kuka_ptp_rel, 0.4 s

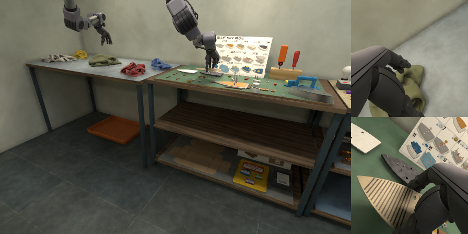R joints -16 35 92 25 -39 17, 397 -490 871, 1 3 -100, 98 -18 1, 81, tips 15 0 125, 25 96 127, 5 97 125, -12 43 55, -28 40 51. L joints 21 21 80 23 -65 -4, 592 425 985, 0 0 -100, -100 0 0, 96, tips 15 12 123, 26 -105 124, 5 -106 125, -16 -106 122, -40 -102 103. Torso joints 611. Base. Camera -929 -660 1141, 86 26 -43, 29 -96 1

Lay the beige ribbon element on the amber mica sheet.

R: PTP_REL {A1 -4.13, A2 11.36, A3 -8.58, A4 20.02, A5 10.99, A6 -9.71}
R: GRIP(66.3)
